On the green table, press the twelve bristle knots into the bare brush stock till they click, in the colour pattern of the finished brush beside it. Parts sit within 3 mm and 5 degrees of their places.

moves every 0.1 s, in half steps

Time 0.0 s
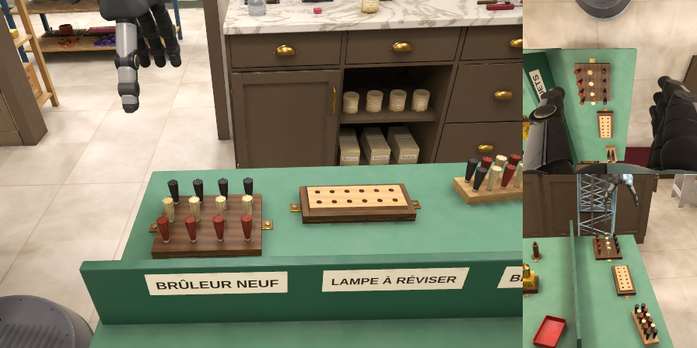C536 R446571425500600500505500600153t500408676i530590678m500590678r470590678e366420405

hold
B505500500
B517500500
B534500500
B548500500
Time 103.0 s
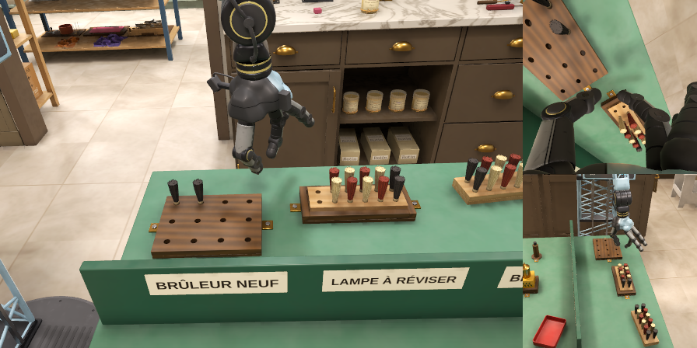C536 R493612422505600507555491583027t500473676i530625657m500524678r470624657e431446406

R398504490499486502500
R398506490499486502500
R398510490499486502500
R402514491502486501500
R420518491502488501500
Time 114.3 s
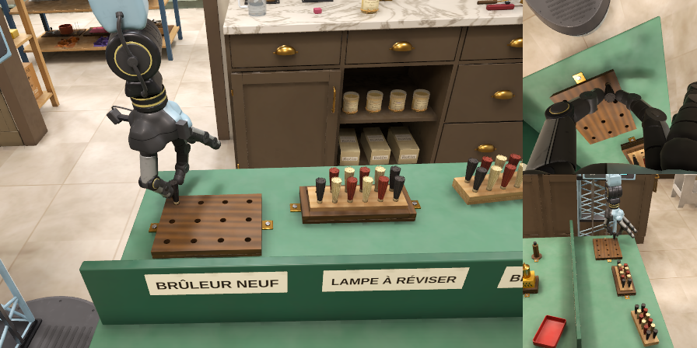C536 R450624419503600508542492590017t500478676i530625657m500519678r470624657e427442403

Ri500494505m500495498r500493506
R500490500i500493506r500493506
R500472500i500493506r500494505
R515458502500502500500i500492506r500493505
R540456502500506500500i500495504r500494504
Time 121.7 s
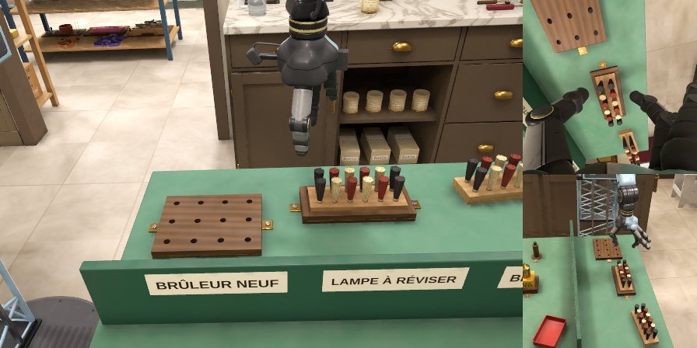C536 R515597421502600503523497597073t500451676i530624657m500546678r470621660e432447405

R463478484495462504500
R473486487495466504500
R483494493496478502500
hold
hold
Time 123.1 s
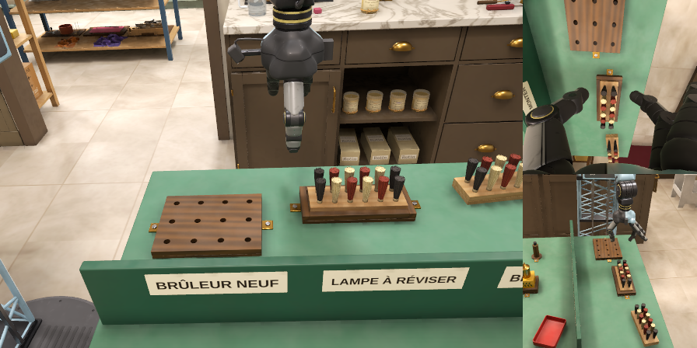C536 R509593418500600500500500600072t500451676i530624657m500546678r470621660e428443402

done
